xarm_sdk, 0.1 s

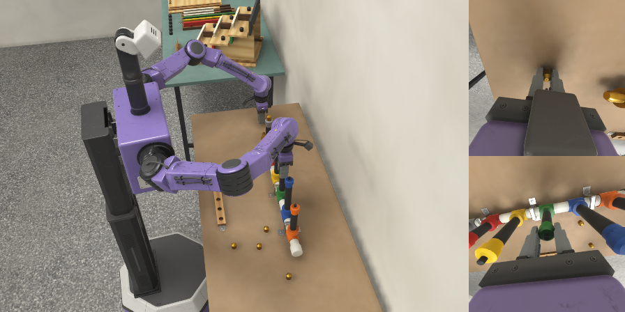R 515 -196 984, 0 0 -100, -13 -99 0, 30. L 592 317 819, 0 0 -100, -13 -99 0, 18. Base. Camera 93 -1251 2146, 16 71 -69, 97 -26 -4
right.set_servo_cartesian([514.7, -195.5, 983.7, -179.9, -0.2, -7.6])
right.set_gripper_position(274)
left.set_servo_cartesian([592.0, 317.2, 819.0, 179.8, 0.2, -7.6])
left.set_gripper_position(159)
base.move(0.0, 0.0, 0.0)

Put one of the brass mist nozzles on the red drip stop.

right.set_servo_cartesian([514.4, -196.3, 984.6, -180.3, 0.0, -7.6])
right.set_gripper_position(491)
left.set_servo_cartesian([592.1, 317.2, 853.8, 179.8, 0.2, -7.6])
left.set_gripper_position(3)
